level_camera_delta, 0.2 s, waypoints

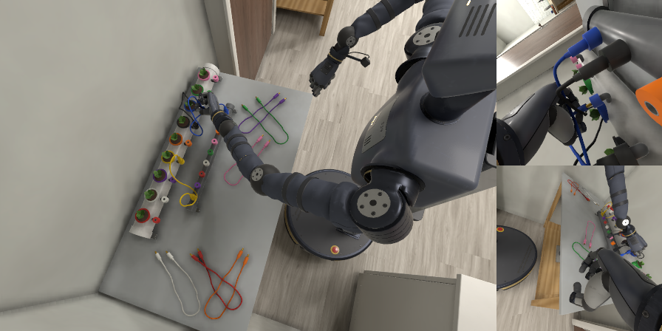R 243 966 651, 0 100 0, -71 0 -70, 12, tips 18 28 107, 18 66 108, 6 44 74, -10 41 66, -21 39 60. L -272 970 622, -94 18 30, -30 0 -95, 0, tips 17 -37 105, 19 -58 108, 6 -45 62, -10 -43 56, -22 -42 51. Base. Camera 1106, -5 94 33, 100 5 0

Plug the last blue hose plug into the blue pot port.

R500499501500500500499t500500500i500499500m500500500r500500499l500500500 L502504498500500500500t503483490i503517489m500500500r500501500l501501501 B500500499
